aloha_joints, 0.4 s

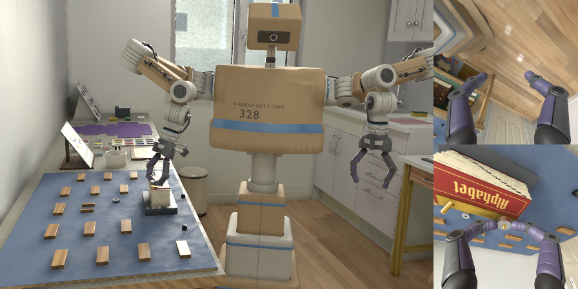R joints 120 35 -130 127 -73 -8 135, 367 -345 99, 21 -27 -94, 76 65 -1, 19, tips 0 -20 130, 0 16 131. L joints 126 46 -121 120 -74 17 40, 344 317 150, 0 0 -100, 51 86 0, 68, tips 0 43 146, 0 -42 147. Torso joints 491. Base. Camera 1571 -21 518, -97 -10 -22, -11 99 3
[2.203, 0.807, -2.113, 2.101, -1.293, 0.305, 0.696, 0.54, 0.000, 0.043, 0.146, 0.000, -0.042, 0.147, 2.092, 0.616, -2.262, 2.210, -1.281, -0.139, 2.354, 0.15, 0.000, -0.020, 0.130, 0.000, 0.016, 0.131, 0.491, 0.000, 0.000, 0.000]

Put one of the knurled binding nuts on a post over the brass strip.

[2.203, 0.806, -2.113, 2.100, -1.293, 0.305, 0.695, 0.54, 0.000, 0.042, 0.146, 0.000, -0.043, 0.147, 2.092, 0.619, -2.263, 2.209, -1.279, -0.141, 2.350, 0.19, 0.000, -0.024, 0.130, 0.000, 0.019, 0.130, 0.491, 0.000, 0.000, 0.000]
